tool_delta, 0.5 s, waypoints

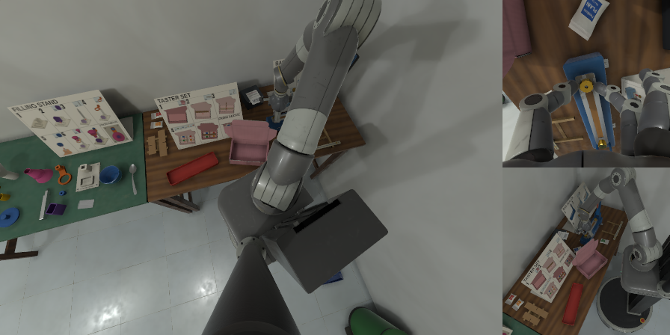R 142 810 637, 0 100 -1, 1 1 100, 27, tips 0 -26 176, 30 98 175, 0 24 178, -30 98 175. Camera 912, 0 93 36, 100 0 0

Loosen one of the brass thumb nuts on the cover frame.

R500500500499500629502t500499500i500526484m500502500r500525483
